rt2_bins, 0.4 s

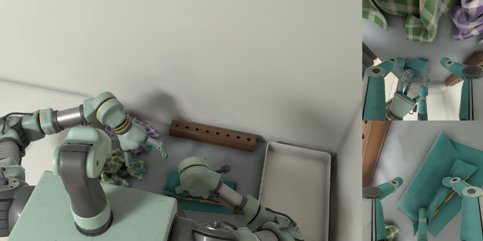R 431 -127 29, 45 0 -89, -89 -4 -45, 93, tips 0 -54 147, 47 27 147, -47 27 146. L 455 38 84, 1 -50 -86, 86 44 -25, 84, tips 0 50 147, 43 -25 147, -43 -25 147. Camera -302 -239 1205, 63 15 -76, 24 -97 0

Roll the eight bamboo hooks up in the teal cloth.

0 121 128 128 128 128 128 84 128 128 128 128 128 128 128 128 128 128 128 128 128 128 128 104 128 128 128 128 128 128 128 128 128
